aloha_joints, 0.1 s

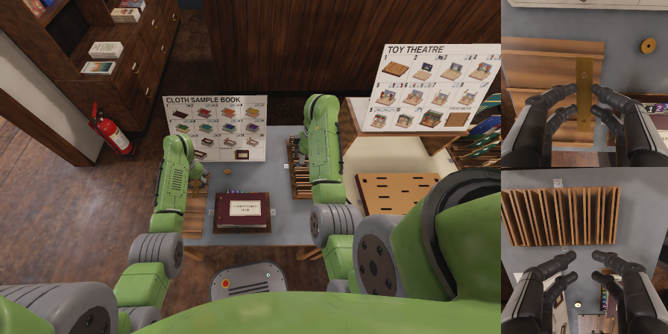R joints 11 -19 74 51 130 135 -52, 481 -277 978, 0 0 -100, -99 17 0, 22, tips 19 -19 146, 18 19 146, -18 19 146, -18 -19 146. L joints -8 -9 52 51 142 114 -129, 505 141 874, 1 0 -100, -17 -99 -1, 18, tips 18 16 146, 18 -18 146, -18 -18 146, -18 17 146. Torso joints 819. Base. Head -10 60. Camera 100 -12 1649, 49 -9 -87, -17 -98 0
[-0.134, -0.150, 0.907, 0.883, 2.481, 1.990, -2.260, 0.15, 0.018, 0.016, 0.146, 0.018, -0.018, 0.146, -0.018, -0.018, 0.146, -0.018, 0.017, 0.146, 0.199, -0.332, 1.296, 0.891, 2.266, 2.356, -0.909, 0.17, 0.019, -0.019, 0.146, 0.018, 0.019, 0.146, -0.018, 0.019, 0.146, -0.018, -0.019, 0.146, 0.819, 0.000, 0.000, 0.000, -0.175, 1.046]

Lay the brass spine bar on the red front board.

[-0.207, -0.289, 1.005, 0.979, 2.428, 2.088, -2.242, 0.03, 0.018, 0.003, 0.141, 0.018, 0.003, 0.138, -0.018, 0.002, 0.138, -0.018, -0.002, 0.138, 0.198, -0.329, 1.294, 0.890, 2.266, 2.354, -0.907, 0.17, 0.019, -0.018, 0.147, 0.018, 0.019, 0.146, -0.018, 0.019, 0.146, -0.018, -0.019, 0.146, 0.819, 0.000, 0.000, 0.000, -0.175, 1.046]
